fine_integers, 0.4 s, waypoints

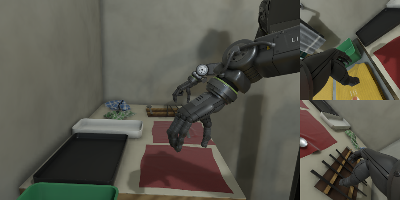R 412 -414 84, 7 5 -100, 98 19 8, 58, tips 13 4 105, 20 74 105, 5 75 105, -8 34 55, -18 33 50. L 462 345 172, 0 0 -100, -98 -17 0, 50, tips 12 -8 104, 18 -71 106, 3 -71 105, -10 -71 102, -23 -73 92. Base. Camera 529 789 373, 5 -97 -24, -100 -6 2
41230,-41450,8351,19759,24074,1289,5824,1281,352,10474,1972,7417,10516,524,7455,10540,-804,3389,5531,-1821,3294,5045,46239,34466,17228,24051,-20167,-52,5020,1225,-786,10443,1765,-7072,10562,349,-7061,10534,-1043,-7119,10219,-2277,-7256,9154,0,0,0

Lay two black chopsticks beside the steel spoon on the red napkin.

39773,-43586,7734,20574,23779,-39,5808,1247,376,10432,1969,7430,10515,521,7467,10542,-790,3404,5461,-1746,3245,5024,46247,34472,17203,24048,-20165,-56,5029,1226,-755,10444,1762,-7125,10565,345,-7042,10531,-1048,-7142,10216,-2270,-7330,9160,-12,-36,4
